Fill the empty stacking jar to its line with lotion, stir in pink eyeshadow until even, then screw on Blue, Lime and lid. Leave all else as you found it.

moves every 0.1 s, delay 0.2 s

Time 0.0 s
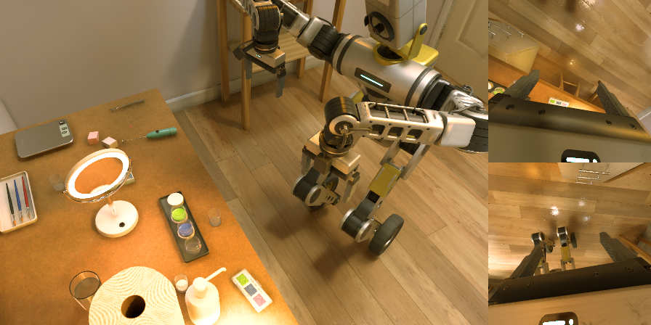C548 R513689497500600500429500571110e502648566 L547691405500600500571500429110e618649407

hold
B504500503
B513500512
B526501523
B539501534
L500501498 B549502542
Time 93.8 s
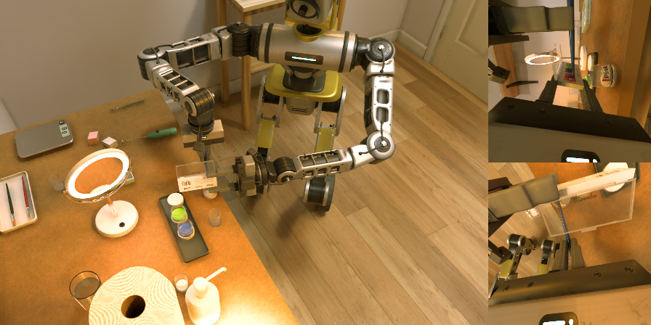C548 R470723455500600502402500480007e431681514 L473722432402499479504597476041e597720463

hold
hold
hold
hold
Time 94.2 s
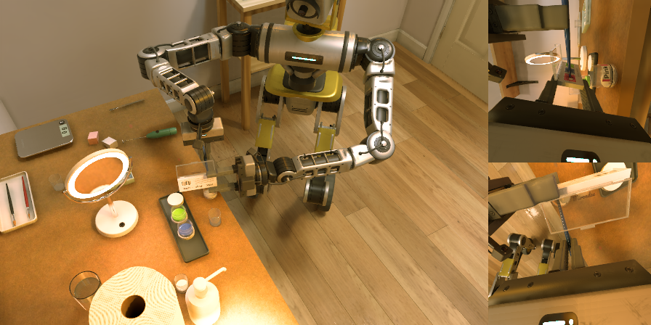C548 R470722456500600501402500480007e431681514 L473722432402500480504597476041e597720463

hold
hold
hold
hold
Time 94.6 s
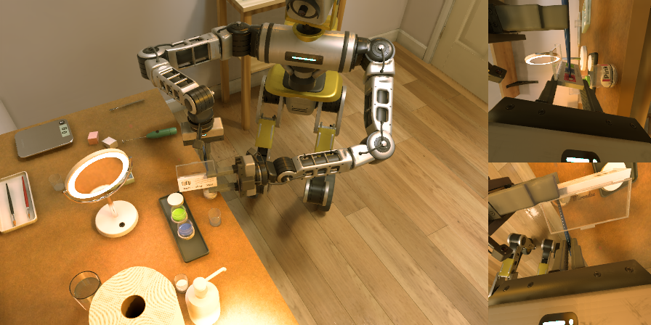C548 R470722456500600501402500480007e431681514 L473722432402500480505597476041e597720463

R499499506
R497500515 L500500502
R494501528 L500493500501500500500
R494501536e485499531 L502487500502500500500
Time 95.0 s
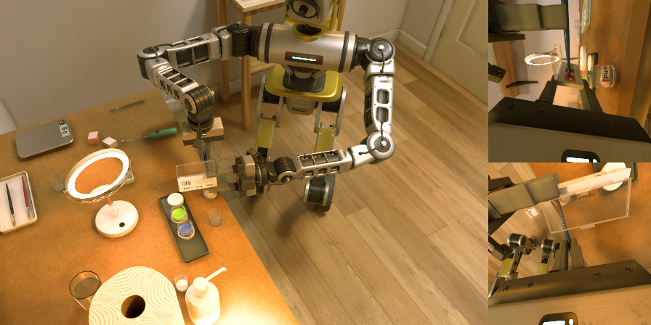C548 R470722459500600500402500480007e430681517 L473722433402500480505597476041e597720463

R500497536500504500500 L506483502507501502500
R509492531500509500500 L511483502513501503500
R519488522501513500500 L514485502517501504500
R527484512501516499500 L515489503518501504500
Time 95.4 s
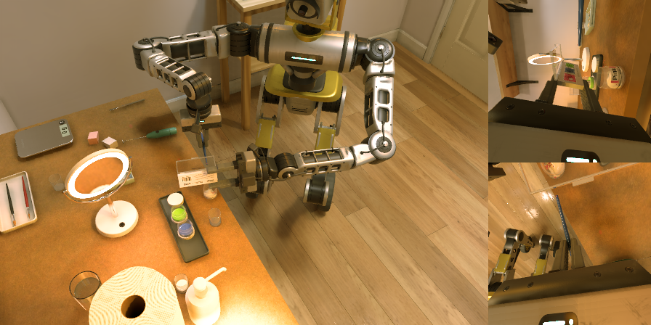C548 R469721472500600499401499484007e425680528 L475717433402500481503599484041e600720463

R530481505501518499500 L516490504518501504500
R530480502501518500500 L517491504518501503500
R529479499500518500500 L517492504518501503500
R528479496500518500500e515482478 L517494503519501504500
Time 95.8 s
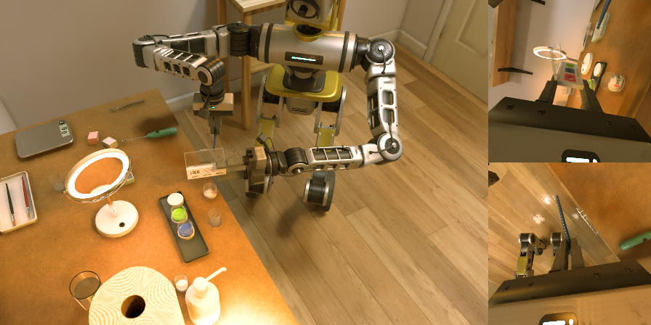C548 R481714477500600500400500509007e428676521 L482712435402500482498599511041e605724465

R527479492500518500500e517480478 L517495504519501504500
R527479489500518500500e519477479 L518496504518501503500e512512510
R525479486500518499500e520474483 L518497504518500503500e512511510
R524480483500518499500e522477483 L518499504518500504500
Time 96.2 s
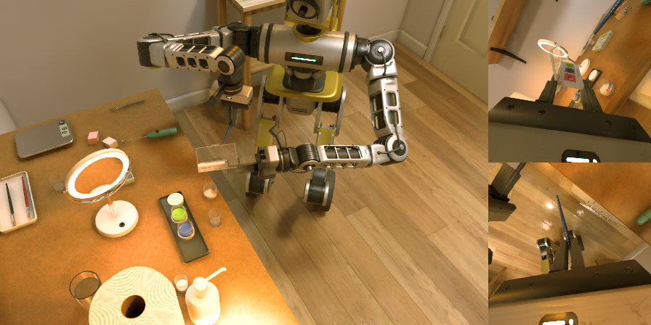C548 R493705474499600500407499536007e436667511 L490709436401500483493592539041e611728468

R522481480500518500500 L518499504518501504500
R521482478500518500500 L519500504518501503500
R519483476499517500500e524483486 L519501504518501503500
R517485473499517500500e525478490 L518502504519501503500
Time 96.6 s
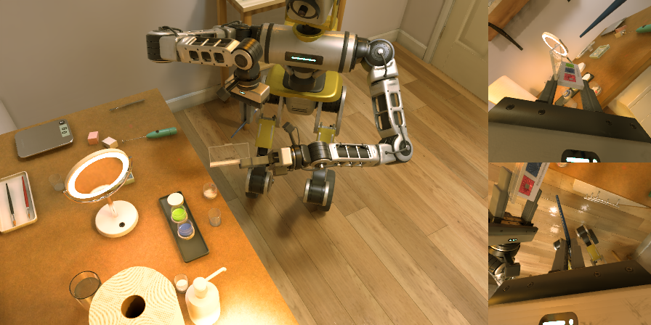C548 R503696466500600501420499560007e446659503 L498709438401500484490577563041e618731471

R515487471499518500500e526481490 L518502504519501503500
R514488469499518500500e527488487 L518502504518501503500
R512490468499518500500e527493486 L518503505518501503500
R510493467500518500500e528496486 L518502504518501503500
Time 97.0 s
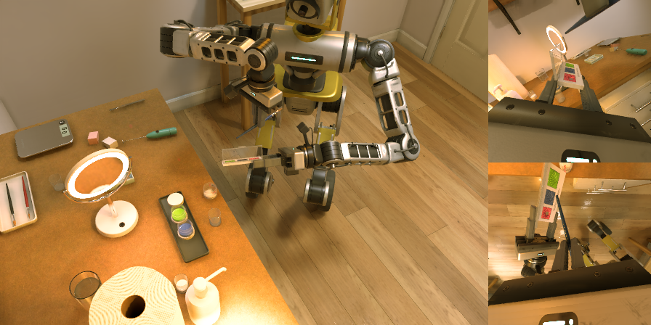C548 R510689454500600500439500579007e458651497 L506709440401500485488555582041e625732475

R508496466500517500500 L518502504518501503500
R507498465499517500500 L518502504518501502500
R504502465499518500500 L518502504518501502500
R502505466499517500500 L518501504518501503500
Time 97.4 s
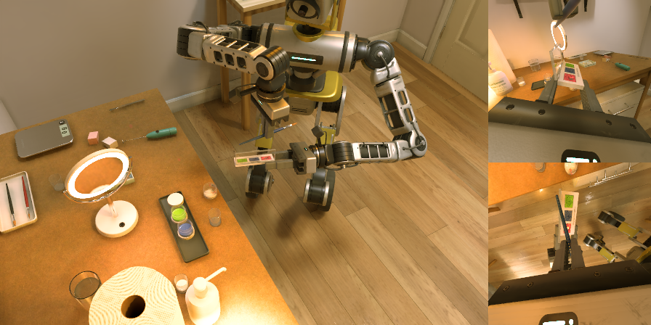C548 R515686440500600501463499593007e471650491 L514711441401500486487530595041e632733479

R501506472499514500500 L516501504516501502500
R501504480499510500500 L513500503513501502500
R500502490 L507500502508501501500
R499502497500501500500 L502500501
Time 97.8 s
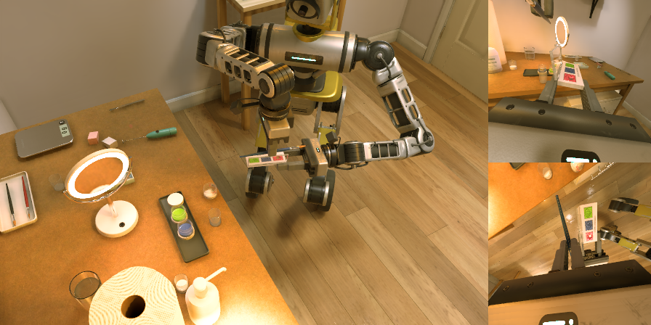C548 R516688426500600500486500599007e482653486 L522711443401500488488505599041e638732483

hold
hold
hold
hold
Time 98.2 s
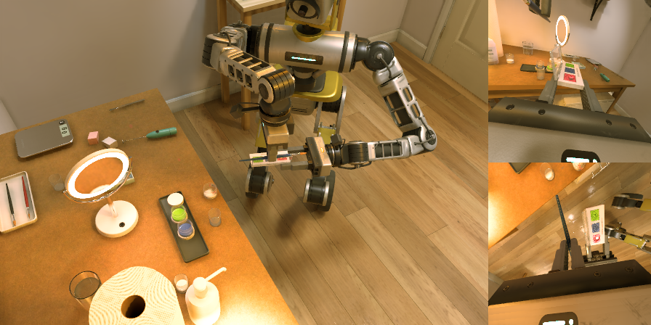C548 R516688425500600500488500599007e483653486 L523711443401500489489500599041e638732483

R501508499
R501518500
R500528503
R498531508
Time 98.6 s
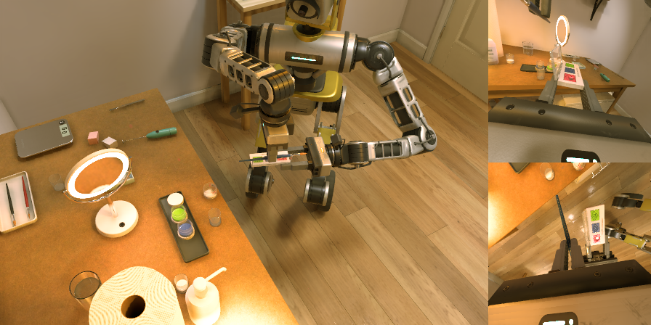C548 R516691425500600500488500599007e482655486 L523711444401500489489500599041e638732483

R497522518
R497510527
R497505530
R497507529e477496512 L500500500500499500500
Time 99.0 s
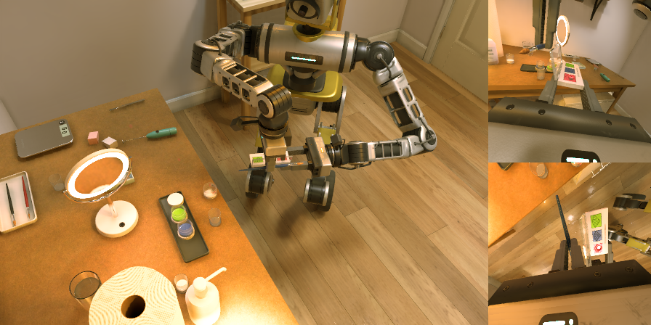C548 R515702430500600499488501599007e470657488 L523711443401500489489500599041e638732483

R497509524
R498510518
R499510510
R500508503
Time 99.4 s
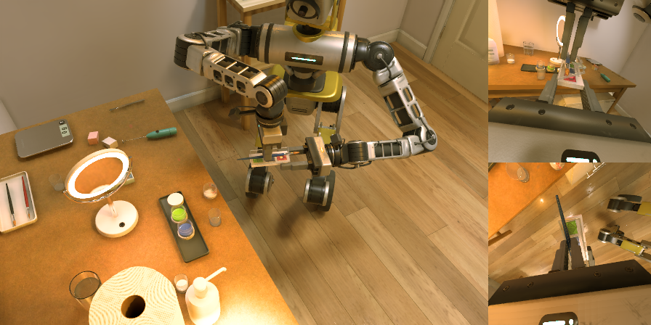C548 R514705442500600499488501599007e462657492 L523711444401500488488500599041e639732483

R500504500
R500500500
R500493500
R500486500
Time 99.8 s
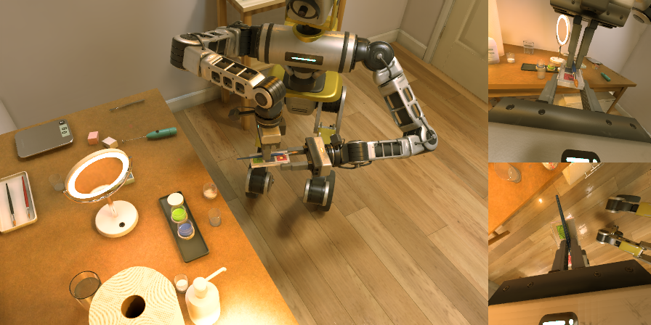C548 R514707443500600500488500599007e461657492 L523712443401501488488500599041e639732483

R500482500
R500483500
R500489500
R500496500
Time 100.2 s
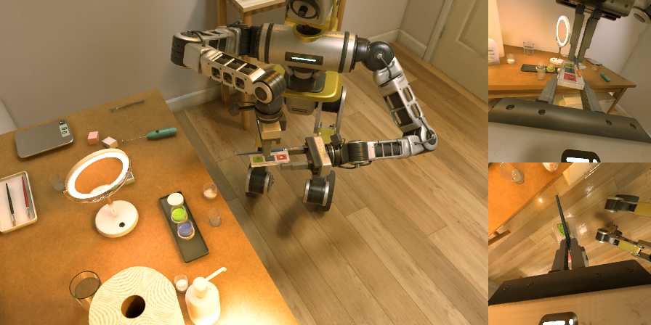C548 R514701443500600500488500599007e462655493 L523711443401500488488500599041e639732483

hold
hold
hold
hold
